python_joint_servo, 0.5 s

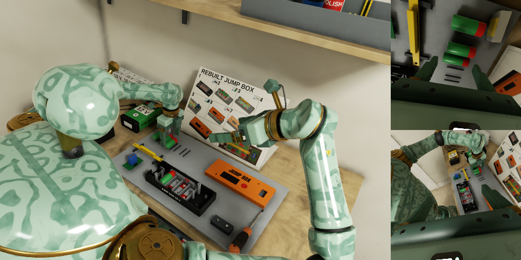R joints 85 50 -35 110 -85 100 -49, 417 -136 384, -5 84 -53, 100 0 -9, 110. L joints 90 40 -85 87 117 -107 -2, 553 232 61, 0 1 -100, 99 12 0, 78. Torso joints 284. Base. Camera -56 -440 804, 59 52 -61, 69 -72 5
right.servo_j([1.485, 0.868, -0.612, 1.916, -1.482, 1.743, -0.861])
right.gripper.move(0.110)
left.servo_j([1.571, 0.698, -1.488, 1.514, 2.039, -1.873, -0.042])
left.gripper.move(0.078)
torso.move(0.284)
base.move(0.000, 0.000, 0.000)

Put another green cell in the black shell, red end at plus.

left.servo_j([1.526, 0.691, -1.489, 1.502, 1.977, -1.831, -0.064])
